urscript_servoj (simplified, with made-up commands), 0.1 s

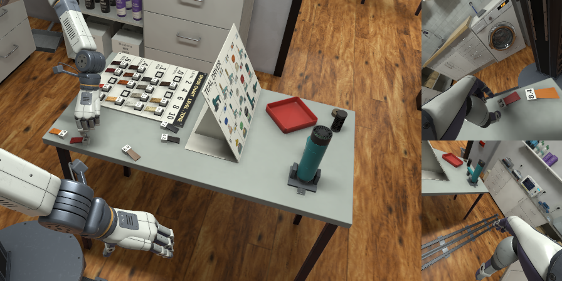R joints -4 141 -35 125 -22 1 152, 418 -451 1087, 0 0 -100, 100 0 0, 96, tips 15 -12 123, 21 106 124, 4 106 125, -13 107 122, -28 104 102. L joints 79 54 -119 119 99 -34 -59, 327 137 861, 0 0 -100, 29 96 0, 20, tips 14 -22 125, 15 -71 126, 6 -43 74, -10 -40 66, -22 -39 59. Torso joints 770. Base. Camera 388 -856 1827, 25 64 -72, 96 -27 9
right: servoj([-0.0781, 2.4645, -0.6076, 2.1754, -0.3849, 0.0208, 2.6500])
right: rq_move(0)
right: set_thumb([0.015, -0.012, 0.123])
right: set_index([0.021, 0.106, 0.124])
right: set_middle([0.004, 0.106, 0.125])
right: set_ring([-0.013, 0.107, 0.122])
right: set_little([-0.028, 0.104, 0.102])
left: servoj([1.3710, 0.9495, -2.0767, 2.0744, 1.7266, -0.6005, -1.0213])
left: rq_move(202)
left: set_thumb([0.014, -0.022, 0.125])
left: set_index([0.015, -0.071, 0.126])
left: set_middle([0.006, -0.043, 0.074])
left: set_ring([-0.010, -0.040, 0.066])
left: set_little([-0.022, -0.039, 0.059])
set_torso([0.770])
set_base([0.000, 0.000, 0.0000])

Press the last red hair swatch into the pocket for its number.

right: servoj([-0.0772, 2.4632, -0.6082, 2.1750, -0.3852, 0.0213, 2.6496])
left: servoj([1.3641, 0.9427, -2.0764, 2.0688, 1.7252, -0.5995, -1.0274])
left: set_thumb([0.015, -0.023, 0.124])
left: set_index([0.015, -0.070, 0.125])
left: set_little([-0.021, -0.039, 0.058])
set_base([0.000, 0.000, -0.0002])
